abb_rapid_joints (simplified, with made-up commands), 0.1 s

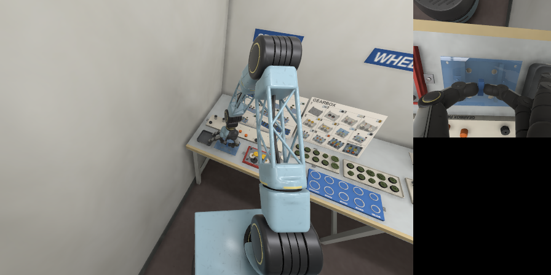R joints 2 51 5 108 -8 20 -54, 683 23 15, 1 2 -100, 47 88 2, 8, tips 0 -19 158, 30 120 161, 0 12 160, -30 120 161. Torso joints 600. Base. Camera 17 199 931, 63 -3 -78, -5 -100 0
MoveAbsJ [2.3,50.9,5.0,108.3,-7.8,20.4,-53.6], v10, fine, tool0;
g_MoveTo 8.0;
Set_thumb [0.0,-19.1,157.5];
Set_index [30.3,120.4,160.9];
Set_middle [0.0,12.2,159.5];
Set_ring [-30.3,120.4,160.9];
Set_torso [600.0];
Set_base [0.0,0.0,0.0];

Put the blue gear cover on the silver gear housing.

MoveAbsJ [2.7,48.5,5.0,109.3,-7.1,21.7,-54.6], v100, fine, tool0;
g_MoveTo 0.0;
Set_thumb [0.0,-14.1,155.5];
Set_index [30.3,111.4,167.9];
Set_middle [0.0,5.6,156.0];
Set_ring [-30.3,111.4,167.9];
Set_base [0.3,0.0,0.0];
